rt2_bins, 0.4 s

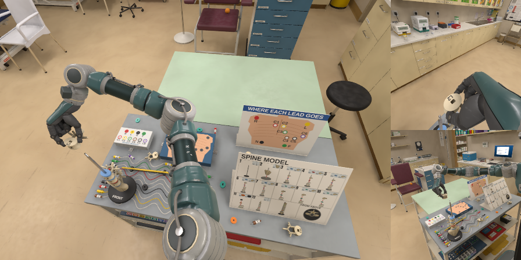R 536 -385 431, -21 46 -86, 90 44 1, 21, tips 14 22 124, 15 71 125, 6 45 63, -10 43 56, -22 42 50. Base. Camera 36 -129 969, 15 -56 -82, -98 -19 -5

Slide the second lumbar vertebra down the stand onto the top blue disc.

0 129 128 126 128 128 128 239 128 128 128 128 128 128 128 128 128 128 128 128 128 128 128 128 128 128
